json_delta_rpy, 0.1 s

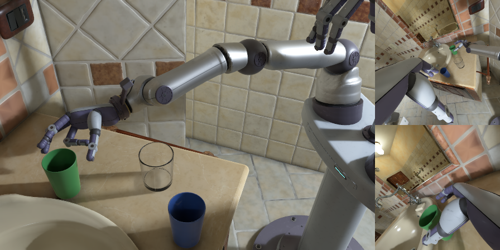R 867 31 995, 48 84 -26, 87 -49 0, 100, tips 17 -7 137, 28 110 138, 6 110 138, -11 31 88. L 347 183 1297, 0 0 -100, -99 -14 0, 106, tips 17 12 136, 28 -115 137, 5 -116 138, -18 -116 134. Camera 762 684 1592, -20 -73 -65, -97 25 1

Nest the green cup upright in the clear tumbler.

{"right": {"position": {"x": 2.9, "y": 6.0, "z": -1.0}}}
